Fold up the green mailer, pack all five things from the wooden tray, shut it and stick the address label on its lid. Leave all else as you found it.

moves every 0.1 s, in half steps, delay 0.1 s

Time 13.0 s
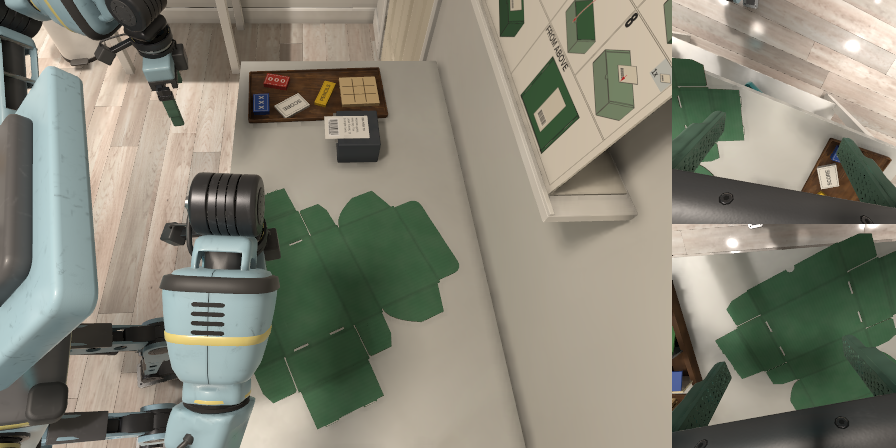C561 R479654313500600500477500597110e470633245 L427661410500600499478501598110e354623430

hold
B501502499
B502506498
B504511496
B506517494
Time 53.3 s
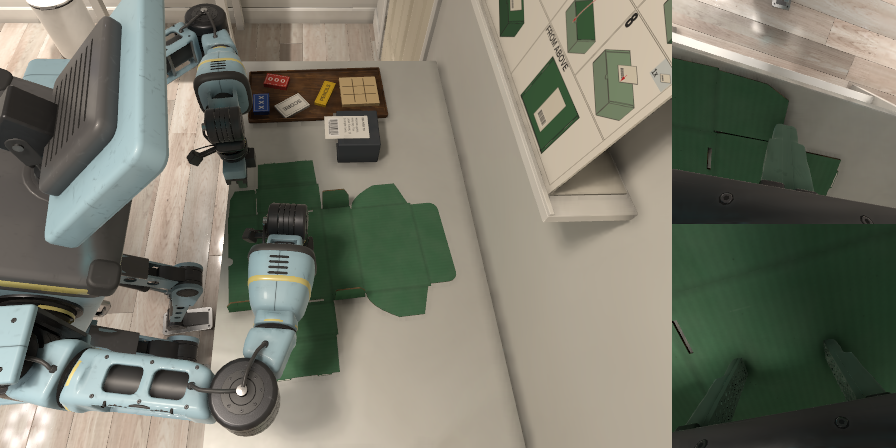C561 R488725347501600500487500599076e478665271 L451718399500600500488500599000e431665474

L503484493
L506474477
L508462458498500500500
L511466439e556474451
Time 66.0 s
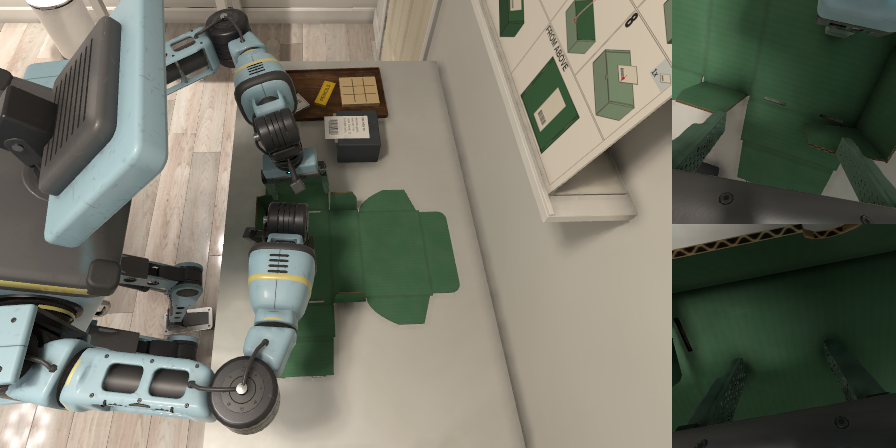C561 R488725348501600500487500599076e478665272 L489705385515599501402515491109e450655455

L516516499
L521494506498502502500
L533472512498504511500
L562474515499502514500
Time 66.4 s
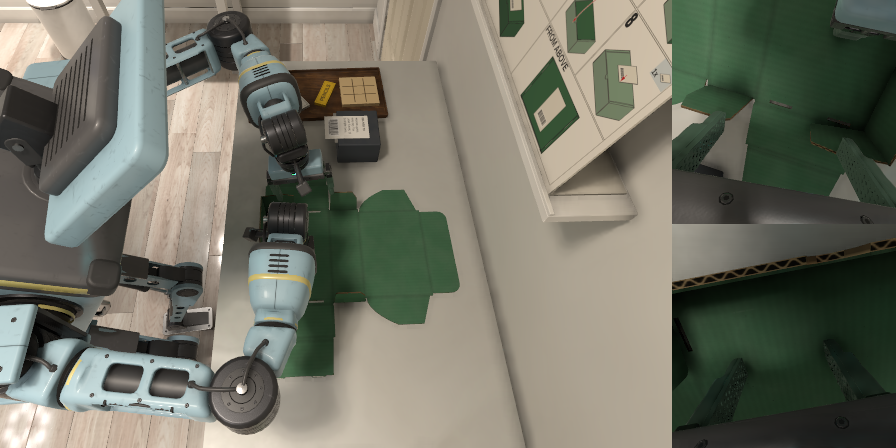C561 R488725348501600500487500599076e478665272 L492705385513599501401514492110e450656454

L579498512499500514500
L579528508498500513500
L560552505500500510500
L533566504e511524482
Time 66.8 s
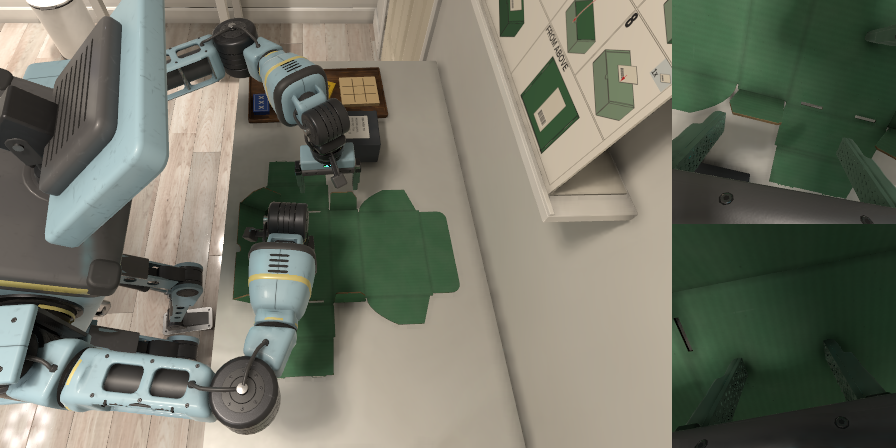C561 R488725348501600500487500599076e478665272 L507704388502600500400502493110e455656447

L510566500
L492542499
L482512499500500500500
L482488499498500502500
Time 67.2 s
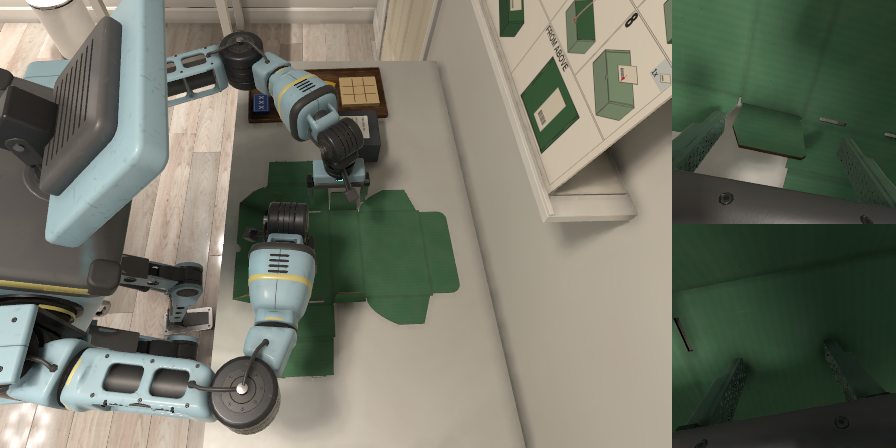C561 R488725348501600500487500599076e478665272 L510716388500600500400500493110e457661444

L486478499499500506500
L483474497499500508500
L479472496499500508500
L473472497500500510500
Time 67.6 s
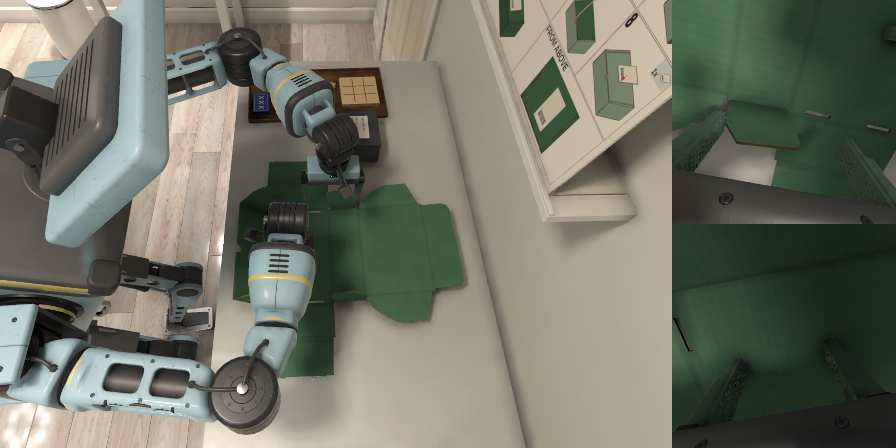C561 R488725348501600500487500599076e478665272 L506712388497600500400497493110e456659446

L469472496498500513500
L462474495498500513500
L457478496498502513500
L442484496499502514500
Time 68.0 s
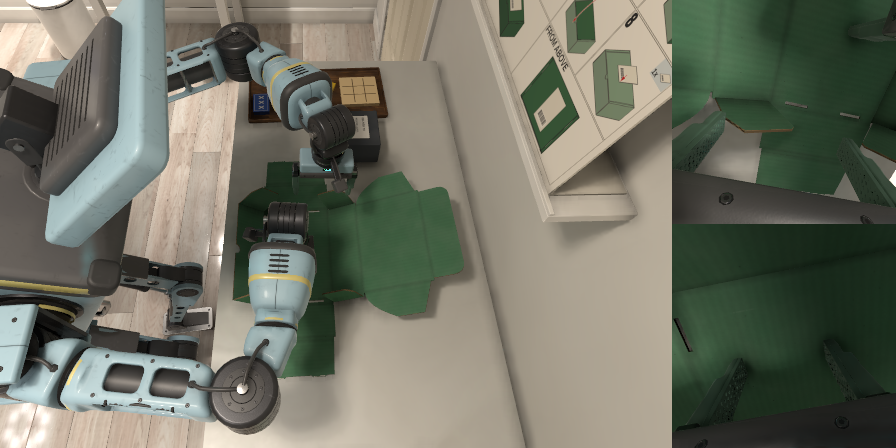C561 R488725348501600500487500599076e478665272 L500705387491600499401491492110e455657447

L432488494499500516500
L426500493499500514500
L429510493500500510500
L440518495499500508500e487502519
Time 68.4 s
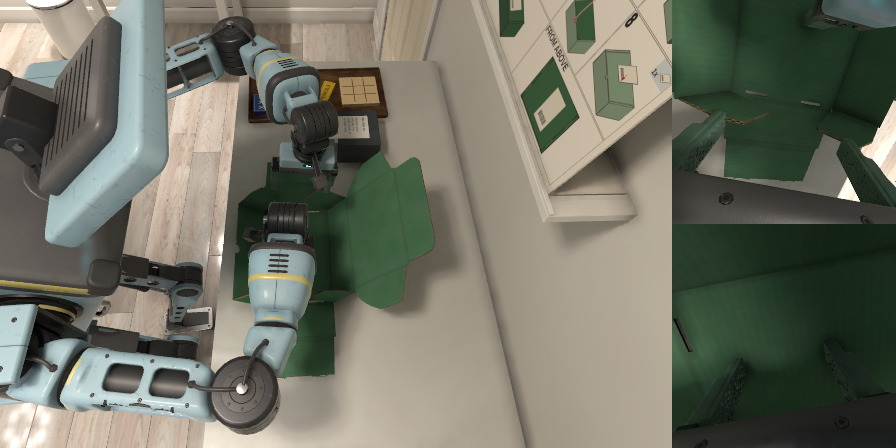C561 R488725348501600500487500599076e478665272 L487702386483599498402483493110e453656451

L457522496e490502514
L475526498500500500500e492508512
L494530499501500496500e496516509
L510524500e500514502
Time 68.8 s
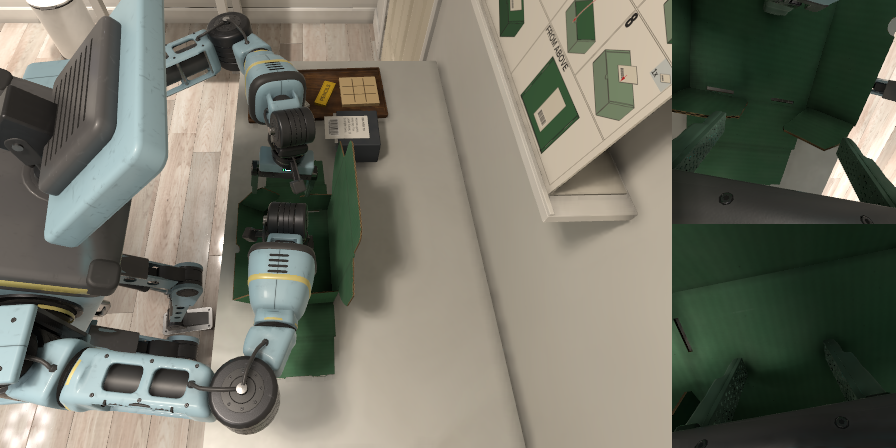C561 R488725348501600500487500599076e478665272 L477705386482598498402482493110e450657455

L521522502500500502483e505512495
L527522503e506506491
L525526503501500504474e506510491
L525526503500500500500
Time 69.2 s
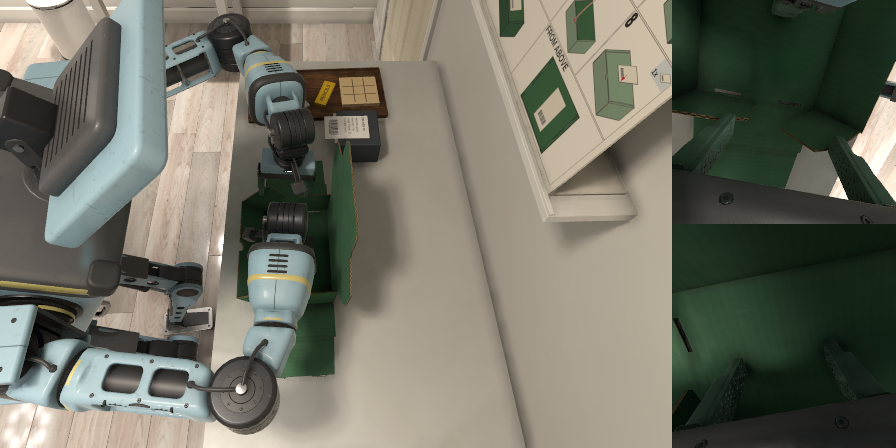C561 R488725348501600500487500599076e478665272 L479706386484599499402484493090e451657454

L523526504501500496480
L525528503502500489500
L521526502502500487484
L515528503501500484500
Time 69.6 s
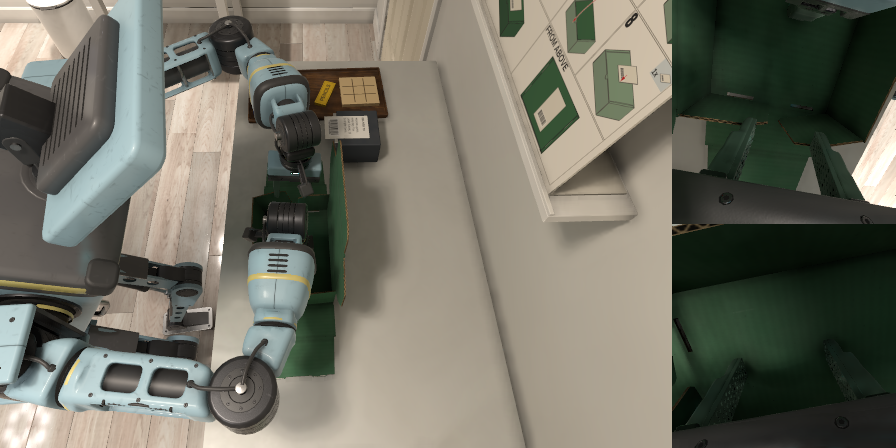C561 R488725348502600500487500599076e478665272 L483708386488599499401488493054e451658453

L509528504501500484491
L505532507502500489500
L503532508
L501532508
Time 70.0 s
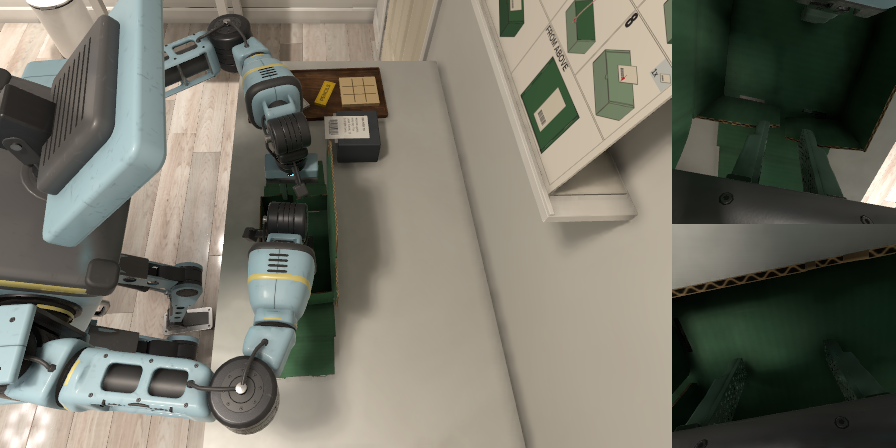C561 R488725348502600500487500599076e478665272 L484710386499600499400499493030e450658455

hold
hold
hold
R502498498
R502470498
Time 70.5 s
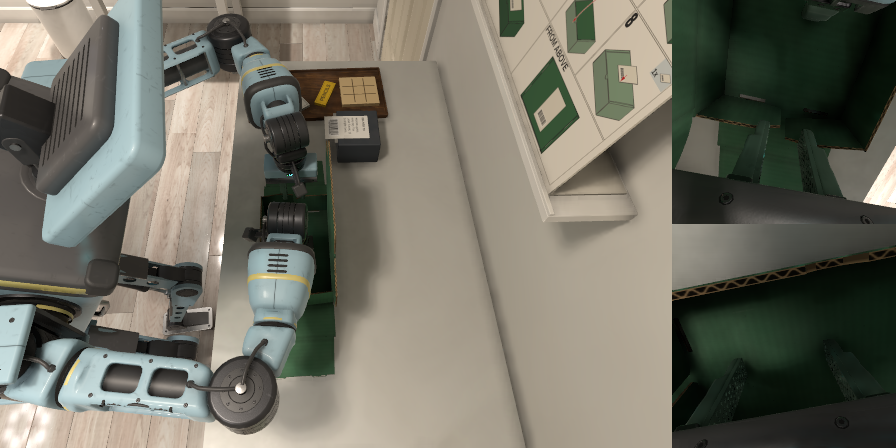C561 R488725348502600500487500599076e478665272 L484710386499600499400499494030e449659456

R503430495
R504404489500502500500
R505402475500506502500
R508414456500508502460
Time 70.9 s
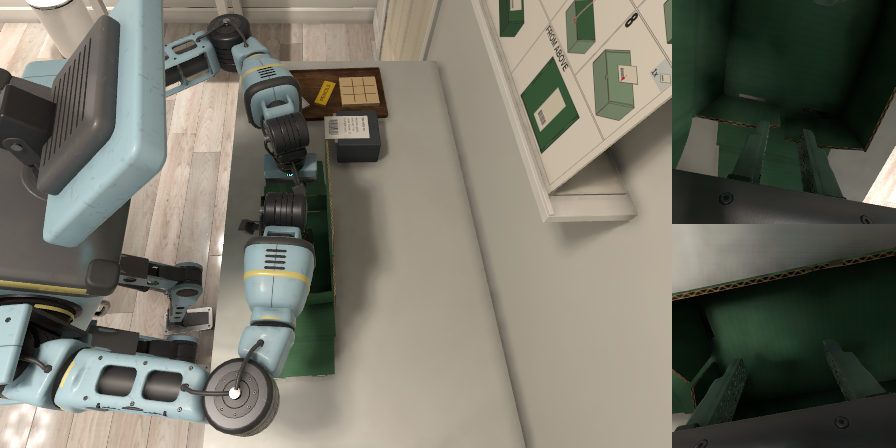C561 R488712347501600500487500599076e478659270 L484710387499600499400499494029e449659456

R509444429500508502460
R511474408498506502460
R514494398498502502460
R514504398500500500460e464500405
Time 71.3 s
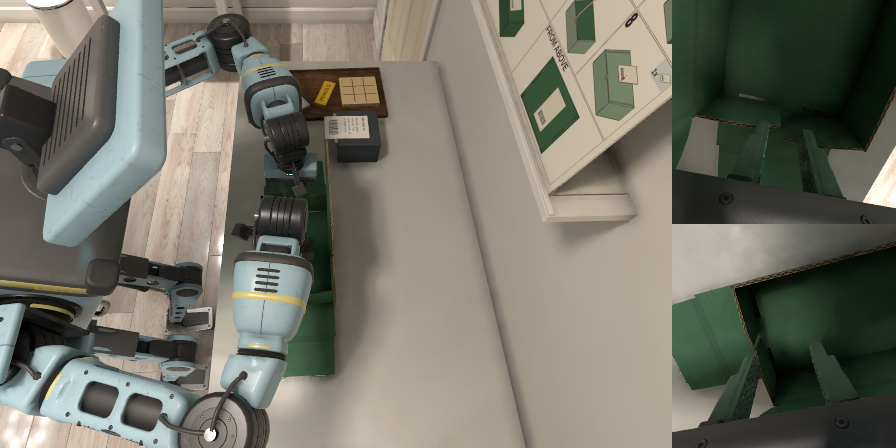C561 R489699332500600500493500600043e474653257 L484710387499600499400499494030e449659456

R512508398500500500471
R514508398
R513512396
R512516398
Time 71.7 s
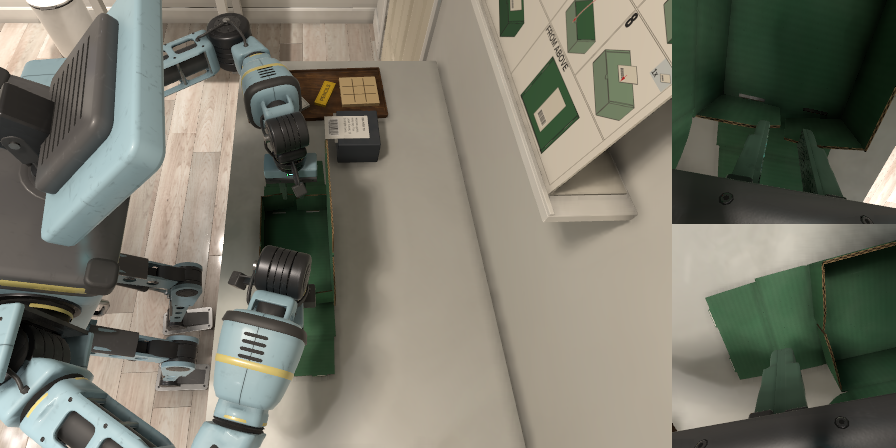C561 R491700310501600501493499600000e466654237 L484710387499600499400499494029e449658456

R511532404
R511548417
R509556439
R507552460
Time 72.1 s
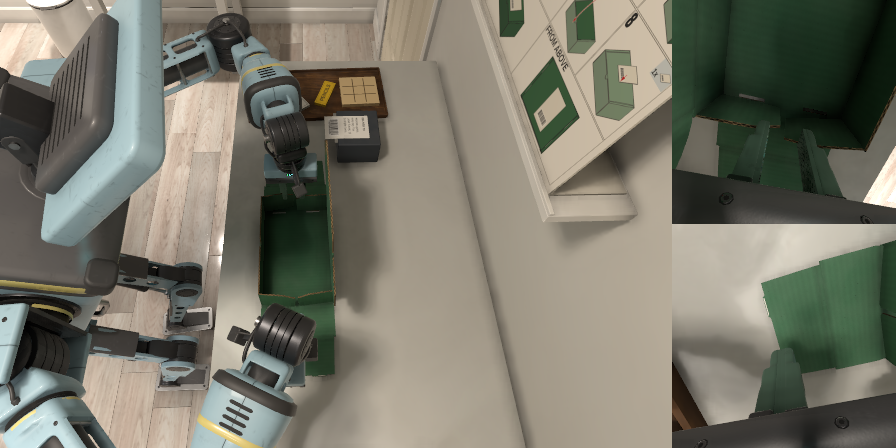C561 R492706289500600501493499600000e454659222 L484710387499600499400499494029e449658456

R505532483
R503512495
hold
hold
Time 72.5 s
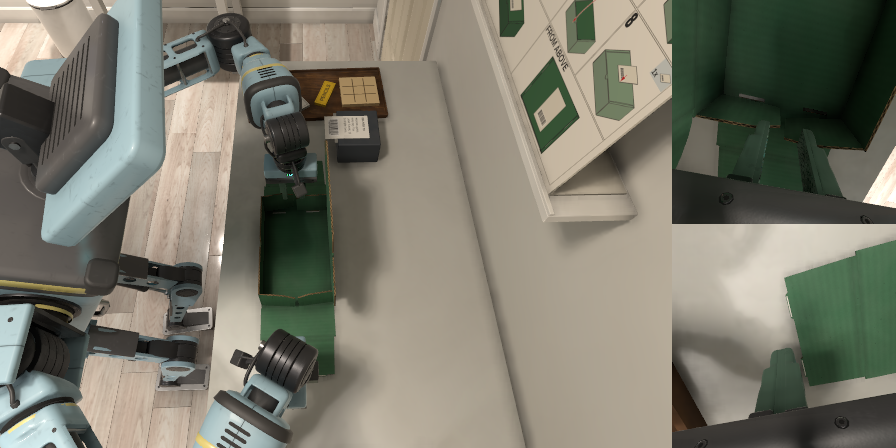C561 R492713283500600501493499600000e451662219 L484710387499600499400499494029e449658456

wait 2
R505502503
R505502505
R505502503
hold
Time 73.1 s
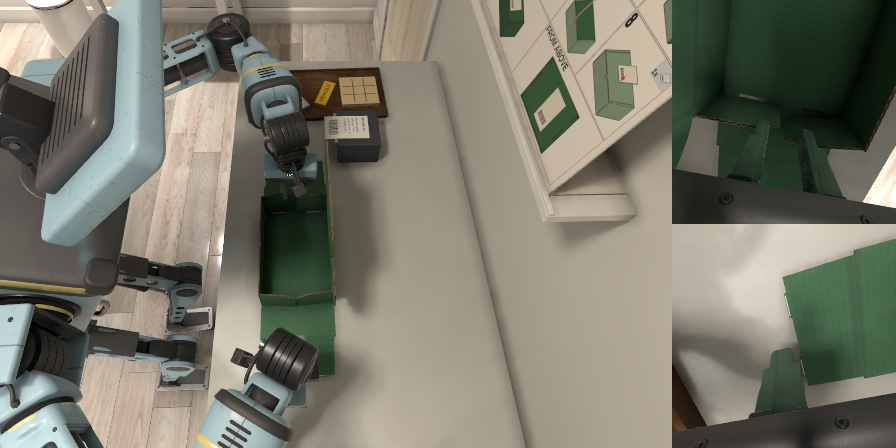C561 R493713284500600500493500600000e451662219 L484710387499600499400499494029e449658456

hold
R504520499
R508540499
R508554499500498500500
R508554499
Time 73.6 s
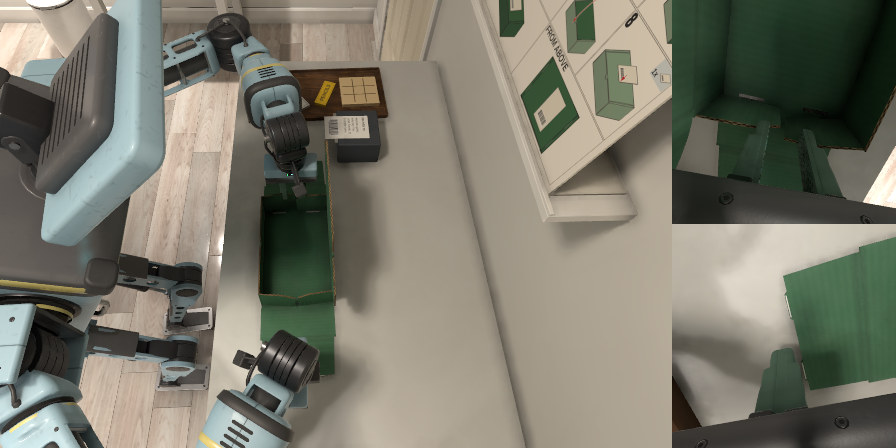C561 R493717284500600500493500600000e451664219 L484710387499600499400499494029e449658456

R506546499
R504532501
R503516506
R502508510
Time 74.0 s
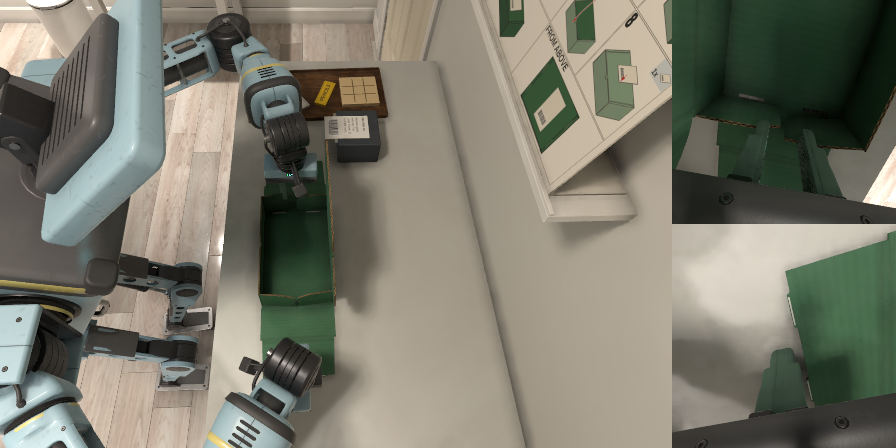C561 R494726283500600500492500600000e451667219 L484710387499600499400499494029e449658456

R501508514500500502500
R501508516
R501508514
R502508512
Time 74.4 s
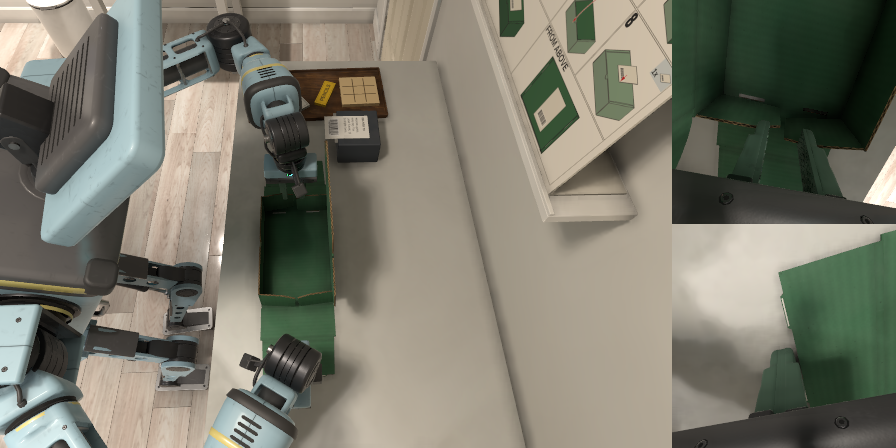C561 R494726285500600500492500600000e452667221 L484710387499600499400499494029e449658456

R502508512
R501506514
R501506514
R501504514
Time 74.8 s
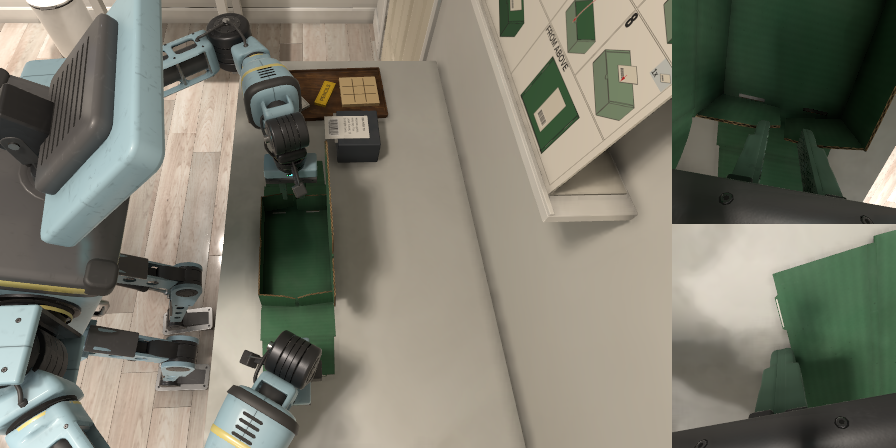C561 R494726286500600499492501600000e453667221 L484710387499600500400499494029e449658456

R501500514504498501500
R501494514508498501500
R501488514523498502500
R503482514535500504500
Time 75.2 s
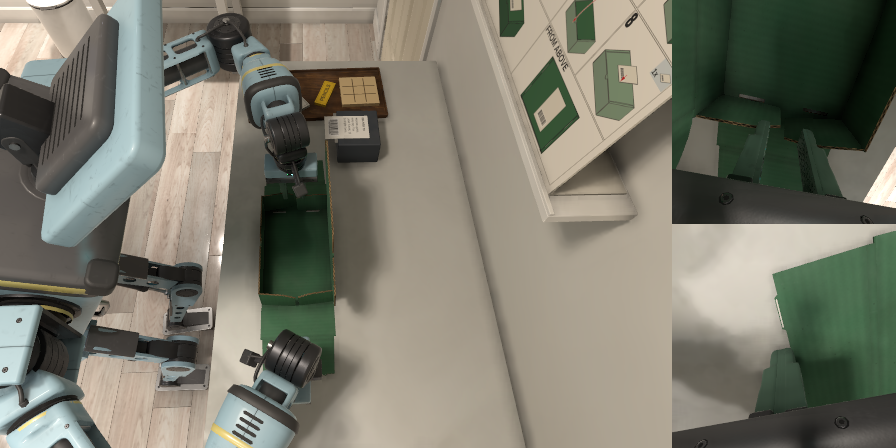C561 R494726286500600500492500600000e453667221 L484710387499600500400499494029e449658456

R502478512542500505500
R501476514543500504500
R499476518542500505500
R500478522542498505500e469498477
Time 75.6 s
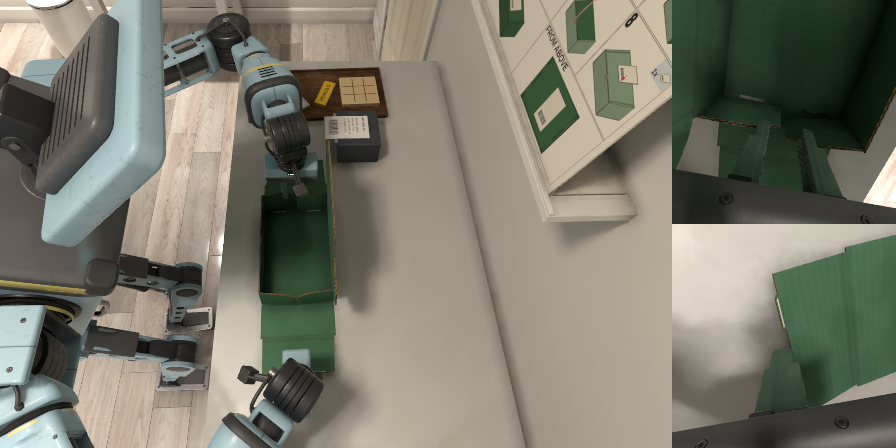C561 R494721287498596527492473596000e445668214 L485710387499600500400499494029e449658456

R500480531542498505500
R498480535537500503500
R497490529523500502500
hold
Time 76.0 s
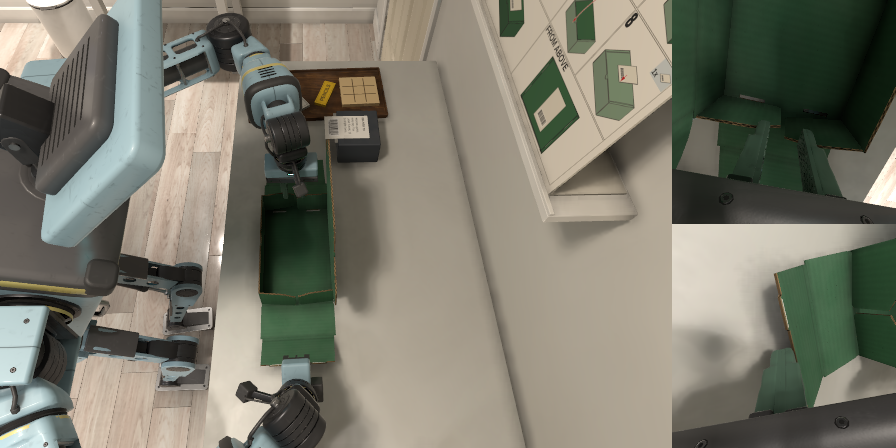C561 R493717292495585552493447585000e439669211 L485710387499600500400499494029e449658456

R503500506
hold
R503500506502500502540
R503490514509500502540 L501530504
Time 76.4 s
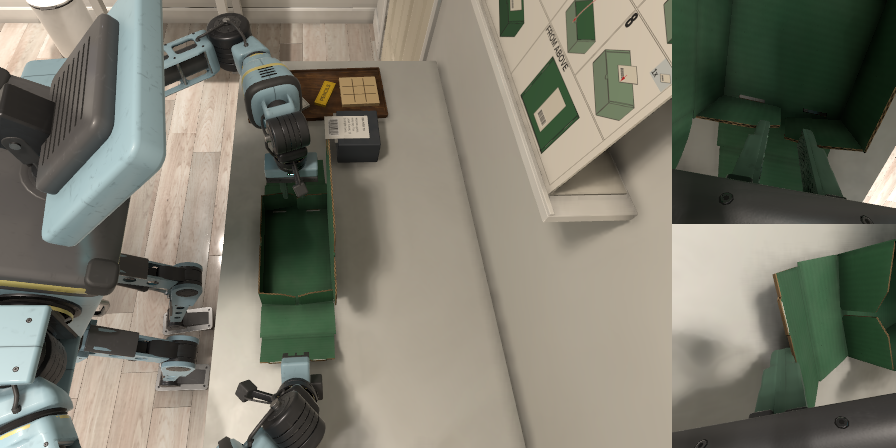C561 R493716293495583555493444583000e439669211 L484710387499600500400499494030e449658456

R500482524516500501540 L501530506
R499478529518500501540 L501530508
R500476531519500503540
R498478535517500503533
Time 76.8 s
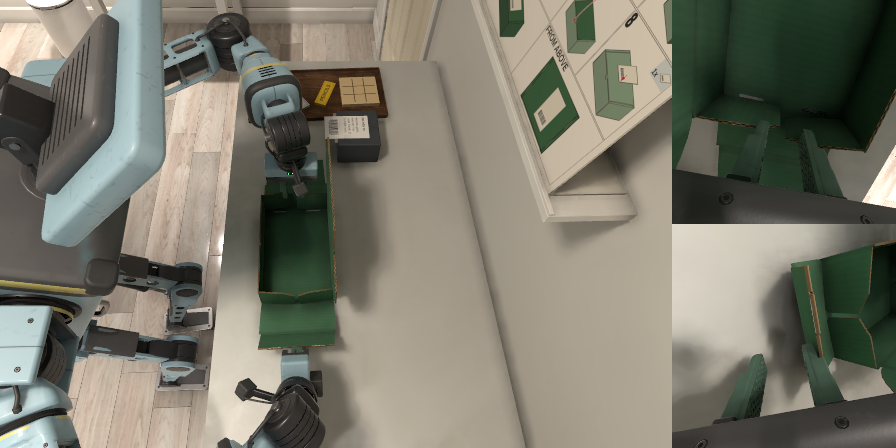C561 R493713296495578563493437577043e439669210 L484710387499600500400499494031e449658456

R499482541514500501500 L503530506
R497486549513500502500
R496488558511500502500
R497494562506498501500
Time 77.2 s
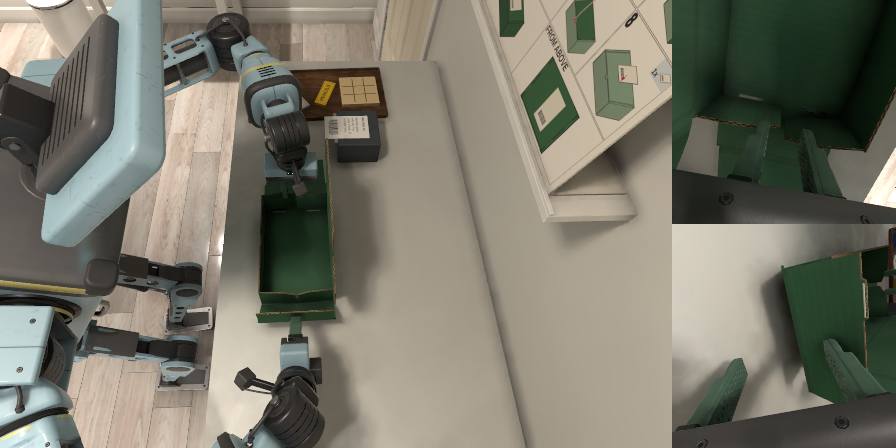C561 R492708305494570572494428569076e440671212 L484710387499600499400499494029e449658457

R498500565e533502524
R497506570
R495510570496500501496
R496514564490500500500
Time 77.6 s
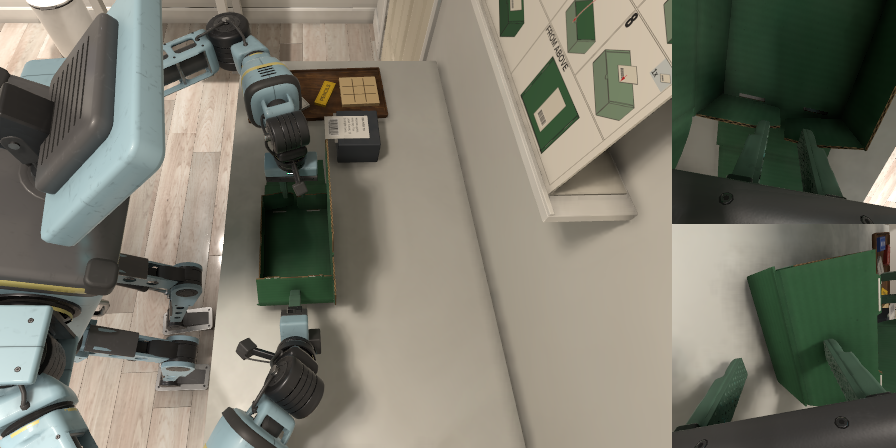C561 R491707318494567574494426567076e447672217 L484710388499600500400499494029e449658457

R498516553481500497492
R500516545476500490500
R503516536470502483494
R508518521467502478500
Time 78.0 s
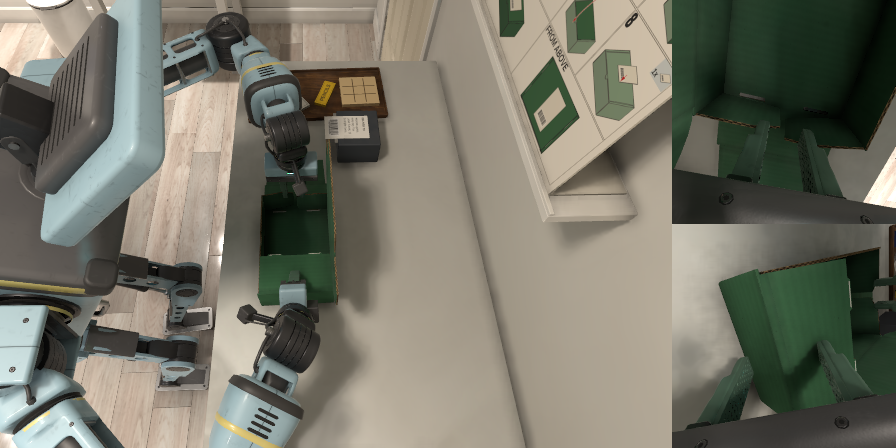C561 R490710330496575566492434575064e457671226 L484710388499600500400499494030e449658457

R511524506465504478492e531466537
R514530501465506478500
R515532503467506478490
R514534501466506480493
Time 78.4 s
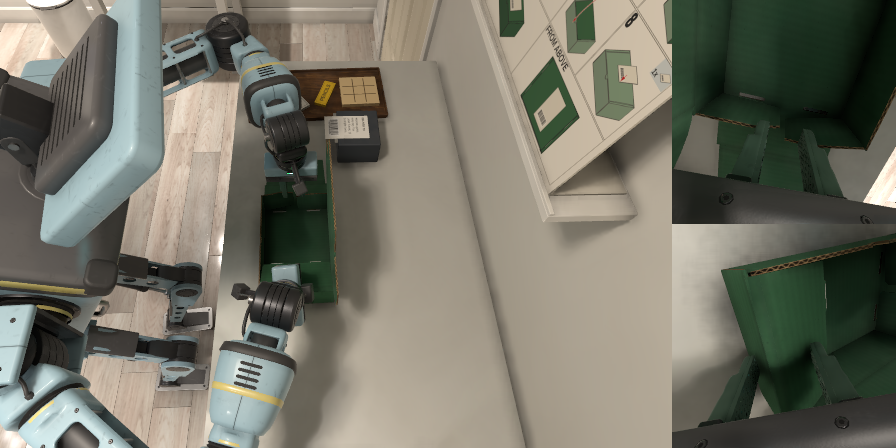C561 R491713332511588545486456589051e463664233 L484710388499600500400499493030e449659457

R513534504466508482497
R514532501466510482500
R514528499466510484494
R514526497466512484496
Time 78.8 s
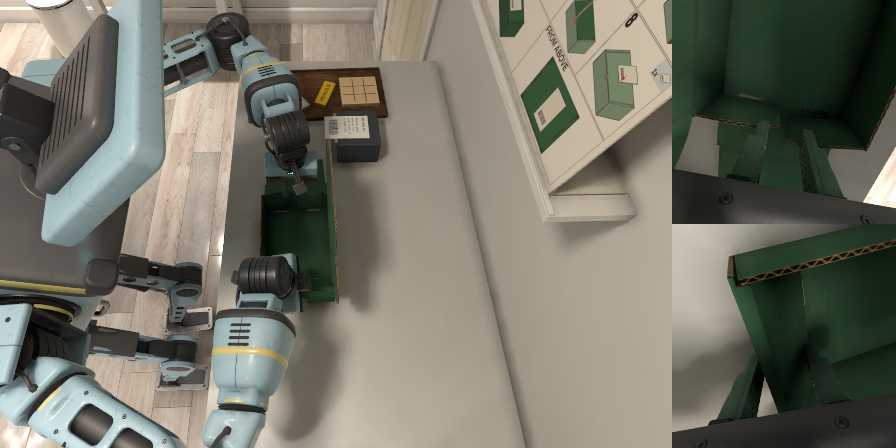C561 R493718331525595521486482597040e470661244 L484710388499600500400499493030e449658457

R513522495470512483490
R514512489484508481464
R516504485500500478500
R511502492509496480500
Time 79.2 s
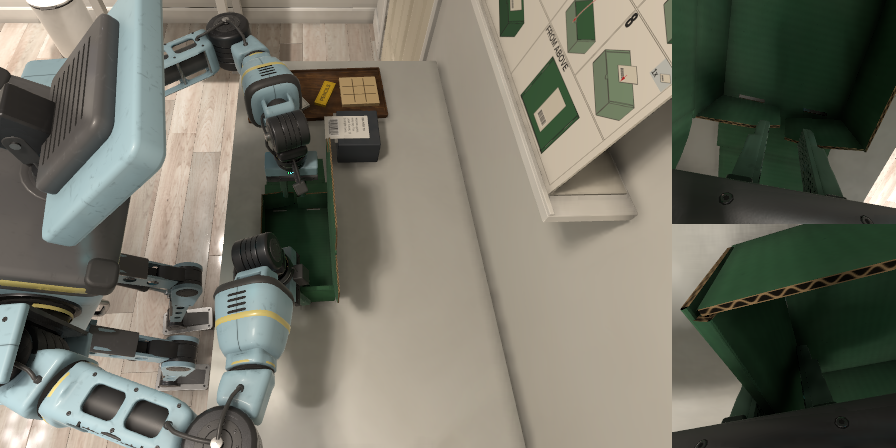C561 R495721329538592499493504600019e474659253 L485710388499600500400499493030e449658457

R509502496507498482497 L500530502
R509506494504502487500
R507514495502502491500
R507524495
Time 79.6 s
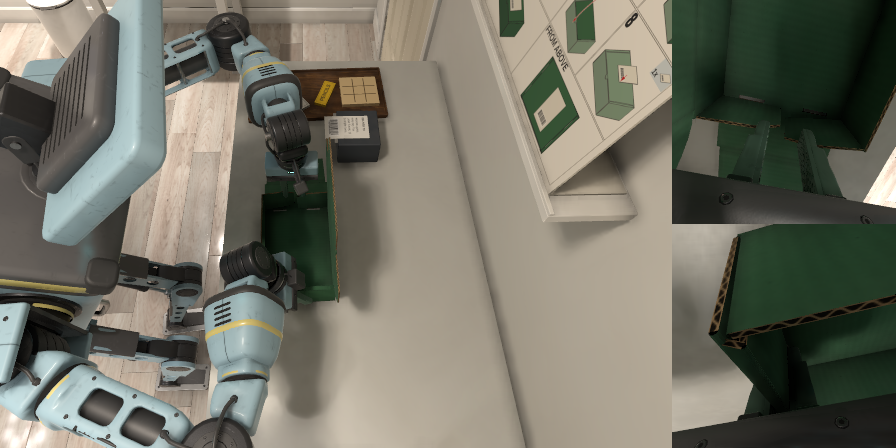C561 R496721329548588504491500600009e473660250 L485710388499600500400499493029e449658457

R505534493500502500504
R504542491500502502500
R507540493
R508542490
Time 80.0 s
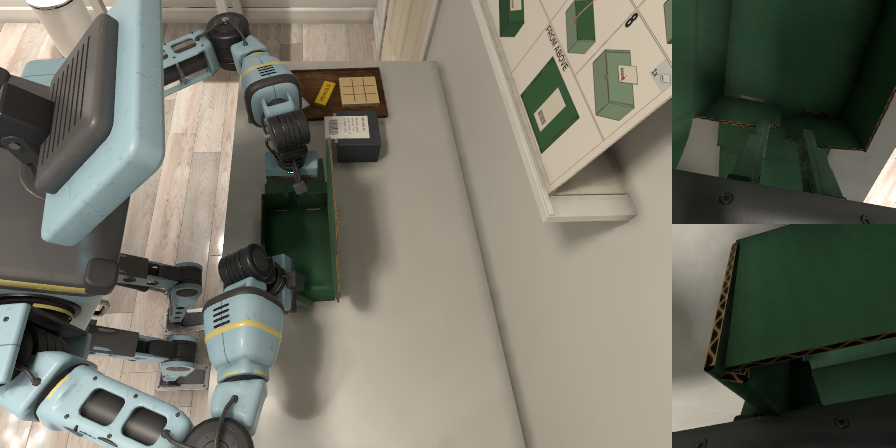C561 R496723328549587504491500600013e473661250 L485710388499600500400499493029e449658457

R508544488
R510544488
hold
hold
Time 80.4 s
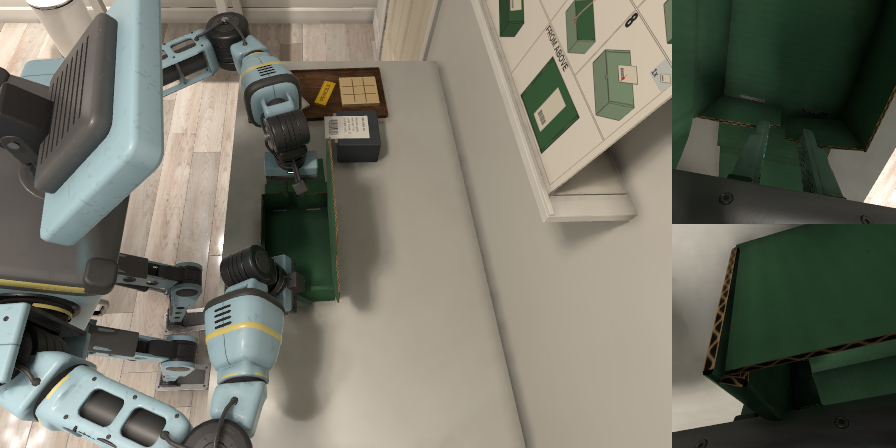C561 R496724328547588505491499600013e472662250 L485710388500600500400500493030e449658457

R511518494499500494500
R510496500497500496508e503488504
R511492502494502501500
R507494503491504508486
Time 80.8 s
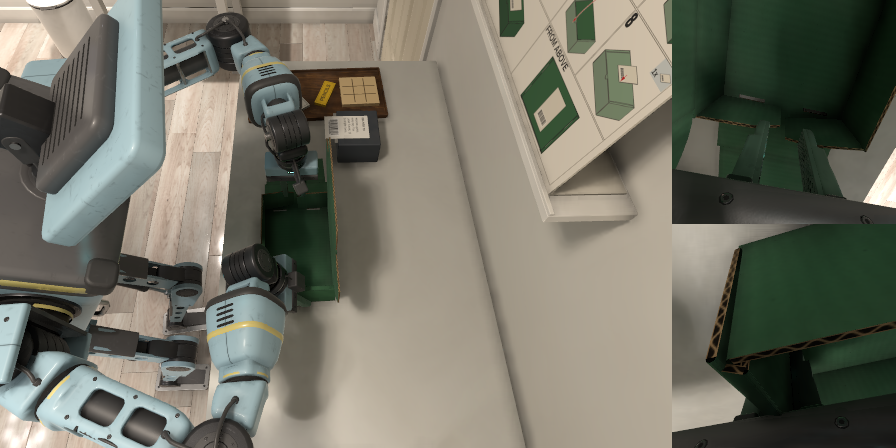C561 R496723328545589504491500600014e473660250 L485710388499600500400499493030e449659457

R502496502
R502496500503500495500
R504496499508496488500
R508496497507498482500
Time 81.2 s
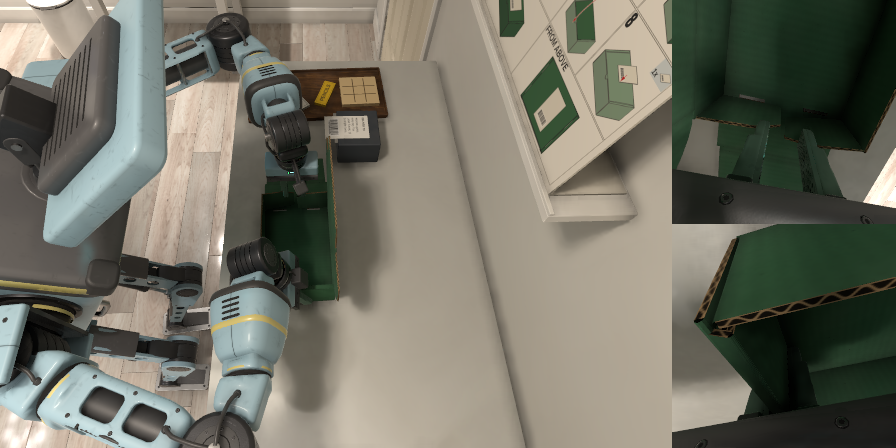C561 R496722328543590502492502600009e473659252 L485710388499600500400499494029e449659457

R508492497
hold
hold
hold
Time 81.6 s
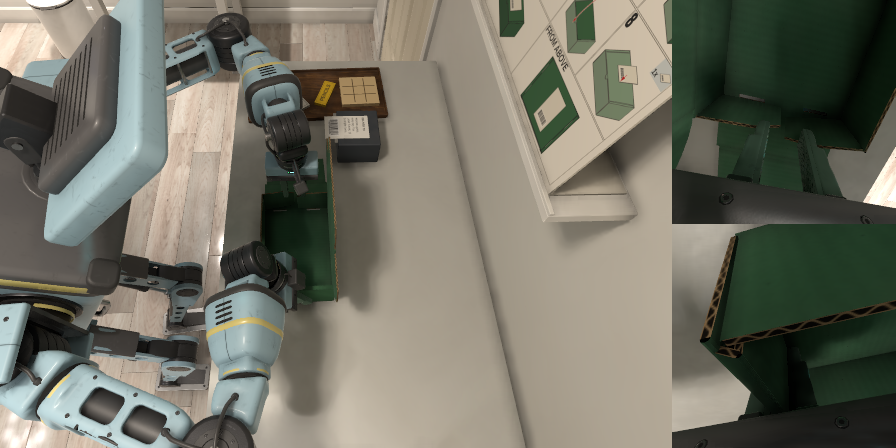C561 R496721328547588503491501600009e473659251 L485710388499600500400499494029e449659457

R508502497505500493508
R508510497
R505518495
R505526495500500498510
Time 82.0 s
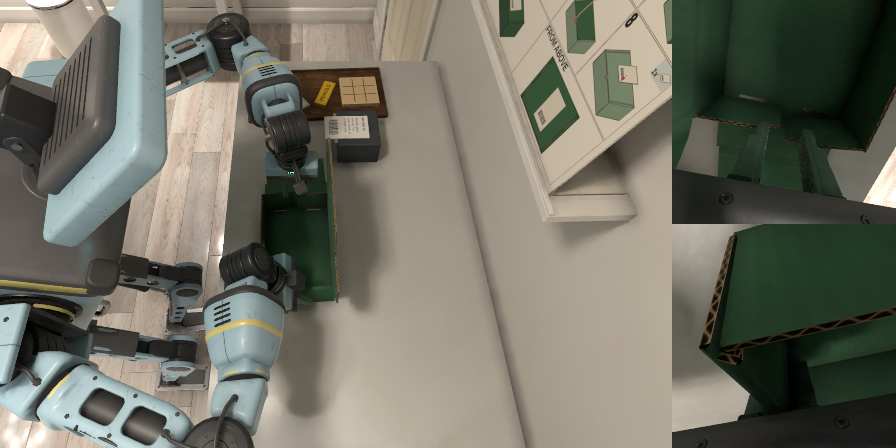C561 R496722328549587504491500600009e473660250 L485710388499600500400499493029e449659457

R505538493500500500504
R504542491
R506548487
R505550485
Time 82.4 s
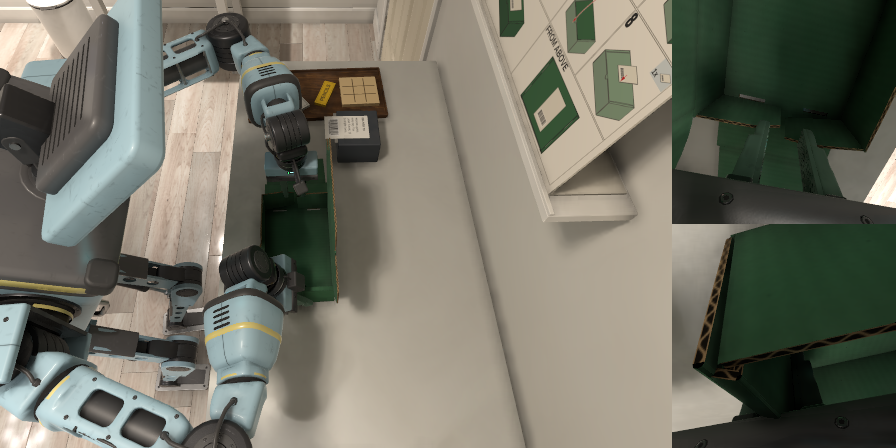C561 R496723329549587506491498600015e472661250 L485710388500600500400500493029e449659457

hold
hold
hold
R509520492495502495500
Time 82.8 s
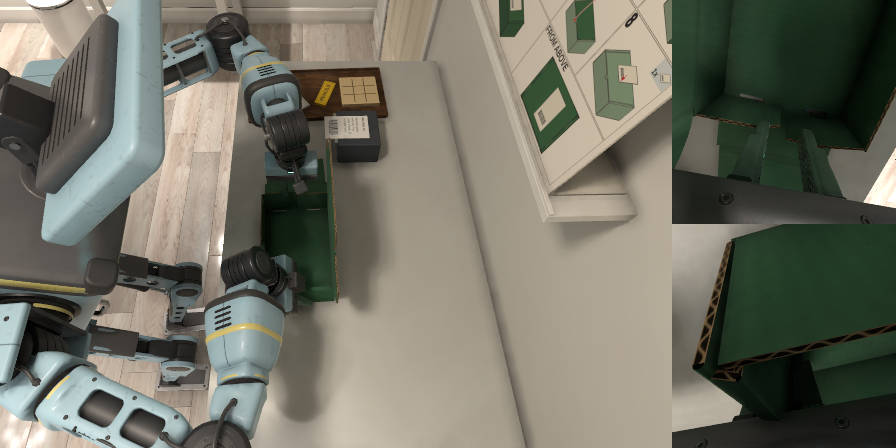C561 R496723329547588506491498600014e472661249 L485710388500600500400500493030e449659457

R508498497493502497508
R506492501491504504500
R504494501487506508486
R502496502493502505500
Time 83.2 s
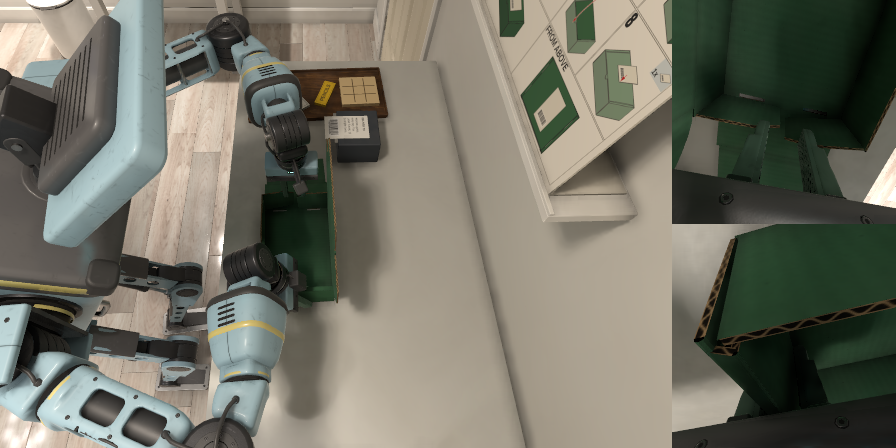C561 R496723329544590503492501600023e473660251 L485710388499600500400499493030e449659457

R502496498503500495500
R504496499508498486500
R508494497507498482500
R508492499505498485500
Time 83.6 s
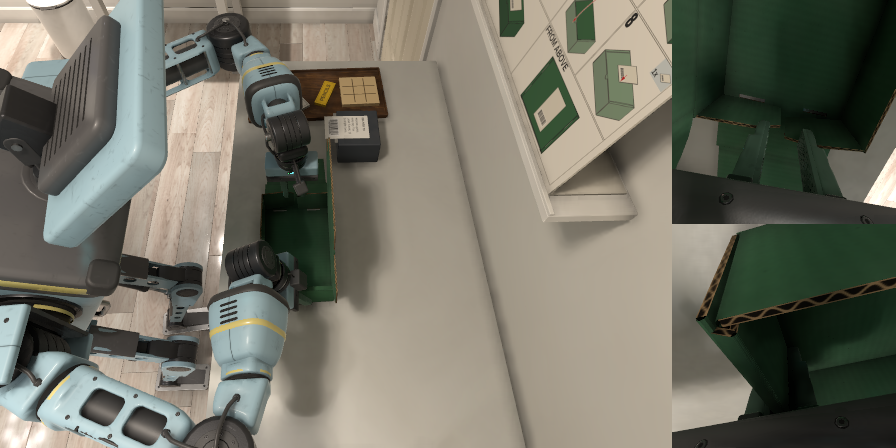C561 R496722328544590503492501600009e473660251 L485710388499600500400499494029e449659457

hold
hold
hold
R506502497505498495508
R506508497503500495500
